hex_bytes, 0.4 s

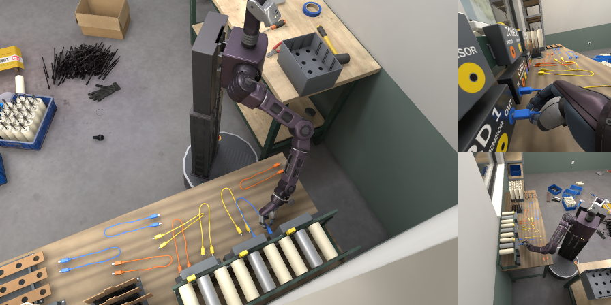R 283 1424 421, 11 64 -76, -99 0 -15, 0, tips 6 34 102, 21 48 105, 6 44 106, -8 35 48, -18 35 43. Base. Camera 2232, 7 87 49, 100 -8 0

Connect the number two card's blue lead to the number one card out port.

8277E97FF800800800FFF800800800800800800800800800800800800800800800800800800
